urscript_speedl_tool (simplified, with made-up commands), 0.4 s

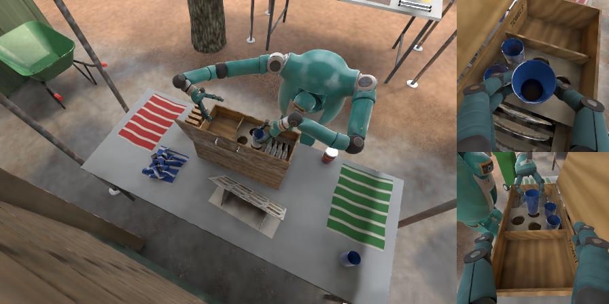R -105 1013 843, 77 52 -37, -43 -1 -90, 126, tips 0 -75 146, 12 74 147, -12 74 147. L 134 1110 729, -68 73 11, 15 -1 99, 57, tips 0 39 145, 12 -35 147, -12 -35 146. Base. Camera 1382, -3 87 49, 100 3 0

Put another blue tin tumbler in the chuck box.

right: speedl(in_tool([0.000, 0.000, 0.000, 0.00, 0.00, 0.00]), a=5)
right: rq_move(0)
right: set_thumb([0.000, 0.000, 0.000])
right: set_index([0.000, 0.000, 0.000])
right: set_middle([0.000, 0.000, 0.000])
left: speedl(in_tool([-0.009, -0.005, 0.011, 0.00, 0.00, 0.00]), a=5)
left: rq_move(171)
left: set_thumb([0.000, 0.000, 0.000])
left: set_index([0.000, 0.000, 0.000])
left: set_middle([0.000, 0.000, 0.000])
set_base([0.000, 0.000, 0.000])
